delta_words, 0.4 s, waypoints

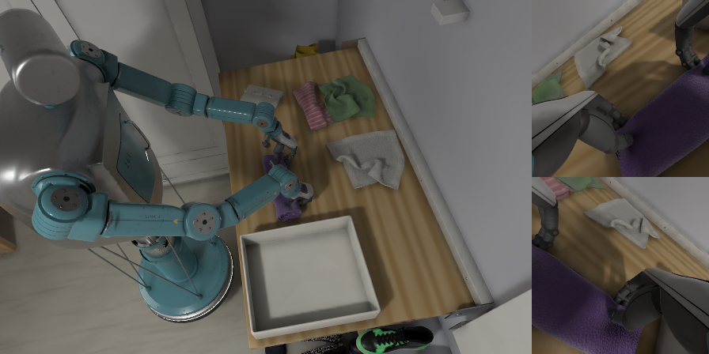R -16 1104 607, -33 94 6, 93 32 17, 9, tips 16 36 123, 21 59 125, 5 60 125. L -56 1104 784, -29 94 -17, -93 -32 -18, 13, tips 16 -33 124, 21 -61 125, 4 -61 125. Base. Camera 1915, -9 84 54, 99 11 0

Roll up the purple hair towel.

R right 8 away 2 tipaway 1 ccw 1 tipright 7 open 12t499491500i500507500m499506500 L right 8 down 1 away 1 tipaway 1 tipright 7 open 12t499508500i499492500m500493500 B500500500
